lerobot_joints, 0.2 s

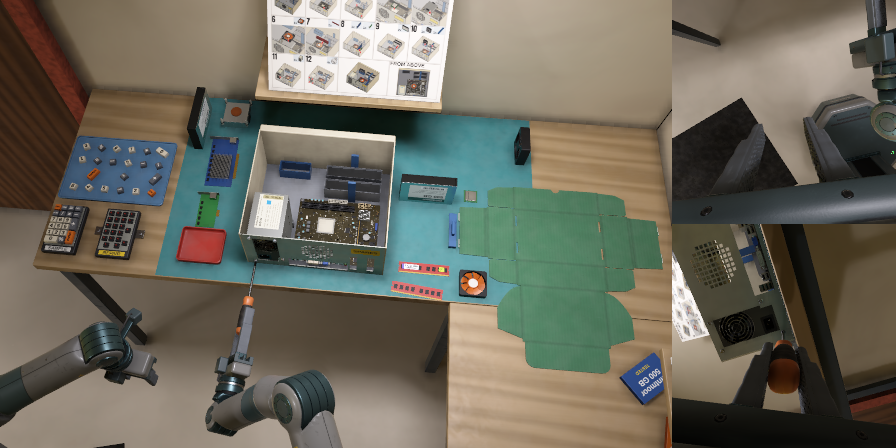R joints 112 -20 -137 102 -149 96 82, 699 121 870, 100 -3 -2, -1 44 -90, 29. L joints 112 57 -85 114 -69 106 -126, 499 318 962, 0 0 -100, -12 -99 0, 50. Torso joints 505. Base. Camera 206 -177 2401, 45 6 -89, 11 -99 -1
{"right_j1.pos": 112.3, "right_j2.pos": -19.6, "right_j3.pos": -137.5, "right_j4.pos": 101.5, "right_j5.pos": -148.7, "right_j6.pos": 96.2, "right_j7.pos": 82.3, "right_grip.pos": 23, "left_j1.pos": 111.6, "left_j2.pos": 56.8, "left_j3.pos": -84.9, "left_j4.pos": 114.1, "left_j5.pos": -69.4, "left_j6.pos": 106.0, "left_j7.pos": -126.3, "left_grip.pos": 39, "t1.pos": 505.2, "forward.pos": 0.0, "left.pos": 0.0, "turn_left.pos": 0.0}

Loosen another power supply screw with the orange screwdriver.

{"right_j1.pos": 115.8, "right_j2.pos": -23.9, "right_j3.pos": -142.5, "right_j4.pos": 101.3, "right_j5.pos": -144.8, "right_j6.pos": 93.1, "right_j7.pos": 54.2, "right_grip.pos": 16, "left_j1.pos": 111.5, "left_j2.pos": 56.8, "left_j3.pos": -84.9, "left_j4.pos": 114.1, "left_j5.pos": -69.5, "left_j6.pos": 105.9, "left_j7.pos": -126.3, "left_grip.pos": 39, "t1.pos": 505.7, "forward.pos": 0.2, "left.pos": 0.0, "turn_left.pos": 0.0}
